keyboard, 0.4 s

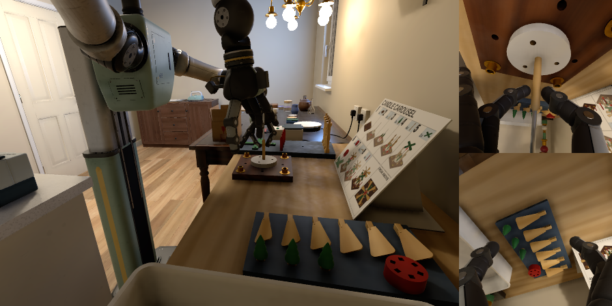R 35 131 492, 9 100 -3, 54 -2 84, 95, tips 0 -59 146, 23 103 129, 0 54 147, -23 103 129. L 121 260 881, 1 82 -57, 100 2 5, 13, tips 0 17 145, 23 -88 141, 0 -14 147, -23 -88 141. Base. Camera 371, -2 32 95, 100 5 0

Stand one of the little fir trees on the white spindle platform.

R> d3 f41 s41 k4 e22 l3 x26 thumb 0 9 1 middle 0 -13 1 L> d5 r21 w41 q2 z22 thumb 0 7 0 index 0 -10 -8 middle 0 -7 -1 ring 0 -10 -8
